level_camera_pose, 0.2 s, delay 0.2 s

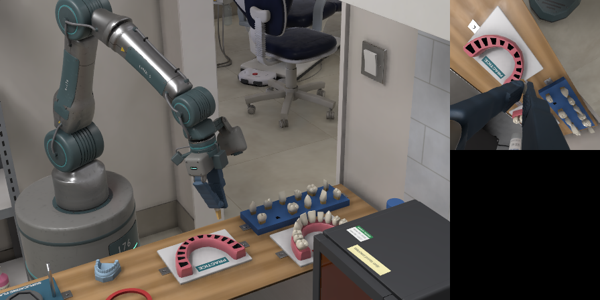R -52 856 1388, 19 98 -9, 47 -1 88, 4. Camera 958, -2 46 89, 100 4 0
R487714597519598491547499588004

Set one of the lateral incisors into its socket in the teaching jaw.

R481719595502600508512492599000
